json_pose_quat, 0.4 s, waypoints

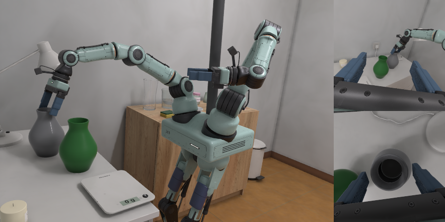R 644 -185 190, 38 6 -92, 16 -99 0, 94. L 259 220 391, 81 -59 -3, -59 -81 1, 94. Camera 894 954 493, -58 -78 -24, -81 58 8
{"right": {"position": [0.644, -0.185, 0.190], "rotation": [0.016, -0.978, -0.078, -0.195], "gripper": 0.094}, "left": {"position": [0.259, 0.220, 0.391], "rotation": [0.219, 0.683, -0.221, 0.660], "gripper": 0.094}}

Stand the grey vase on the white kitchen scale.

{"right": {"position": [0.654, -0.184, 0.160], "rotation": [0.016, -0.977, -0.078, -0.196]}}
